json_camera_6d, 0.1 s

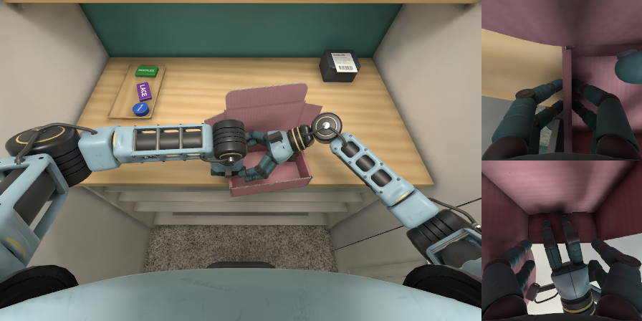R 9 -4 575, -88 32 36, 11 86 -51, 86, tips 18 -51 131, 19 51 131, -19 52 131, -19 -52 131. L -46 22 627, -11 28 95, 99 -6 13, 6, tips 19 19 130, 19 -3 129, -19 -1 128, -19 22 130. Base. Head 0 60. Camera 584, 0 -50 -86
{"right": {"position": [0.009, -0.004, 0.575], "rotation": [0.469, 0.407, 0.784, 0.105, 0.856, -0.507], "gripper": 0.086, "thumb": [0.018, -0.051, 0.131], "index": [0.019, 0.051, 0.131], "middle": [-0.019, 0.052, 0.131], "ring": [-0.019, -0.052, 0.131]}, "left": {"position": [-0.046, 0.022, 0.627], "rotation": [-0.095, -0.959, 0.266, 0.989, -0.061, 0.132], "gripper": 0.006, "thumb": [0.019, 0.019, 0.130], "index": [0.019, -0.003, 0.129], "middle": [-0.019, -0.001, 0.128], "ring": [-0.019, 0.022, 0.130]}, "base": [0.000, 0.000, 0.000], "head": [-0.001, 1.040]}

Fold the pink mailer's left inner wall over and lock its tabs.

{"right": {"position": [0.009, -0.004, 0.576], "rotation": [0.469, 0.407, 0.784, 0.105, 0.856, -0.507], "gripper": 0.086, "thumb": [0.018, -0.051, 0.131], "index": [0.019, 0.051, 0.131], "middle": [-0.019, 0.051, 0.131], "ring": [-0.019, -0.052, 0.131]}, "left": {"position": [-0.046, 0.022, 0.628], "rotation": [-0.096, -0.959, 0.268, 0.989, -0.061, 0.133], "gripper": 0.000, "thumb": [0.019, 0.014, 0.129], "index": [0.019, 0.002, 0.127], "middle": [-0.019, 0.005, 0.125], "ring": [-0.019, 0.020, 0.129]}, "base": [0.000, 0.000, -0.002], "head": [-0.001, 1.039]}
